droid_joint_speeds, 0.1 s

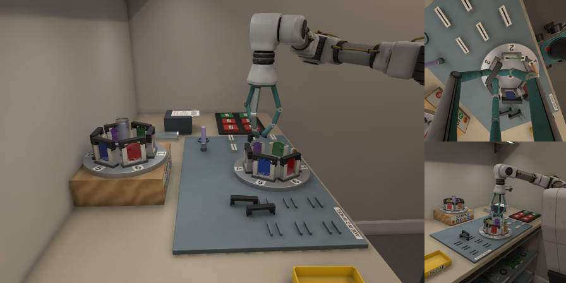R joints 101 59 -79 124 98 -101 -56, 525 -248 116, 0 0 -100, -52 85 0, 17, tips 0 -17 200, 12 8 199, -11 8 199. Torso joints 239. Base. Camera 679 570 414, -2 -93 -37, -100 2 0

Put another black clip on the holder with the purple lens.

[-0.01, 0.01, 0.00, 0.01, -0.01, 0.01, 0.00, 0.91, 0.000, 0.000, 0.000, 0.000, 0.000, 0.000, 0.000, 0.000, 0.000, 0.000, 0.000, 0.000, 0.00]
